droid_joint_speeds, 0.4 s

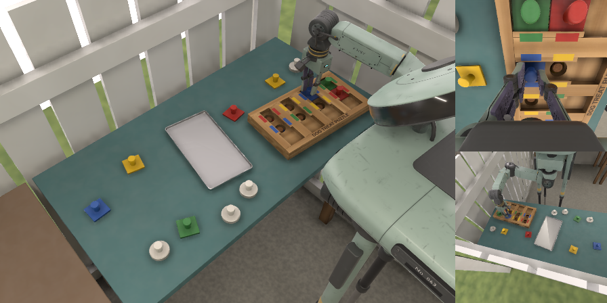R joints 87 104 -79 101 -75 98 -72, 628 -281 66, 0 0 -100, -100 3 0, 22. Torso joints 569. Base. Camera -24 569 996, 50 -38 -78, -61 -80 0

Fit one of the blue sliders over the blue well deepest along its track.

[0.00, 0.00, 0.00, 0.00, 0.00, 0.00, 0.00, 0.70, 0.000, 0.000, 0.000, 0.000]
